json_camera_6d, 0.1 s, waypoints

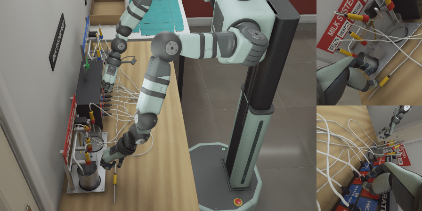R -222 -68 1450, -34 66 66, -7 69 -72, 0, tips 14 31 103, 16 50 105, 6 38 52, -8 32 49. L -158 214 1173, 1 74 68, 100 -4 3, 21, tips 13 -23 104, 20 -57 105, 5 -56 105, -9 -33 55. Base. Camera 1039, 1 -73 -68
{"right": {"position": [-0.222, -0.068, 1.450], "rotation": [0.937, 0.293, 0.191, -0.068, 0.688, -0.722], "gripper": 0.000, "thumb": [0.014, 0.031, 0.103], "index": [0.016, 0.050, 0.105], "middle": [0.006, 0.038, 0.052], "ring": [-0.008, 0.032, 0.049]}, "left": {"position": [-0.158, 0.214, 1.173], "rotation": [-0.053, -0.675, 0.736, 0.999, -0.041, 0.035], "gripper": 0.021, "thumb": [0.013, -0.023, 0.104], "index": [0.020, -0.057, 0.105], "middle": [0.005, -0.056, 0.105], "ring": [-0.009, -0.033, 0.055]}, "base": [0.000, 0.000, 0.000]}

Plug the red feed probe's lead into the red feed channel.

{"right": {"position": [-0.228, -0.070, 1.451], "rotation": [0.935, 0.295, 0.196, -0.067, 0.691, -0.720], "gripper": 0.001, "thumb": [0.015, 0.044, 0.098], "index": [0.016, 0.041, 0.100], "middle": [0.006, 0.038, 0.053], "ring": [-0.008, 0.032, 0.049]}, "left": {"position": [-0.159, 0.214, 1.173], "rotation": [-0.055, -0.677, 0.734, 0.998, -0.041, 0.037], "gripper": 0.022, "thumb": [0.013, -0.022, 0.104], "index": [0.021, -0.056, 0.105], "middle": [0.006, -0.057, 0.105], "ring": [-0.009, -0.034, 0.054]}, "base": [0.000, 0.000, 0.000]}
